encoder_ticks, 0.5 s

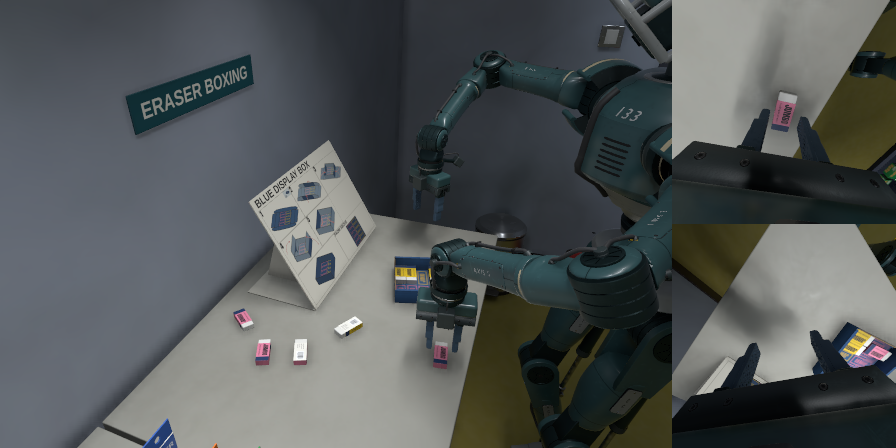R joints 98 46 -120 105 90 -66 18, 440 -217 111, 0 0 -100, -64 77 0, 71. L joints 78 48 -106 102 76 -68 142, 426 220 40, 0 0 -100, -99 12 0, 40. Torso joints 484. Base. Camera 539 937 728, 12 -86 -50, -99 -12 -3
3165,2567,688,3243,3067,1302,2256,71,2934,2589,841,3212,2909,1275,3664,40,484,0,0,2048

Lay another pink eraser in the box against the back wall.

3165,2567,688,3243,3067,1302,2255,71,2904,2576,836,3182,2890,1301,3659,40,484,0,0,2048
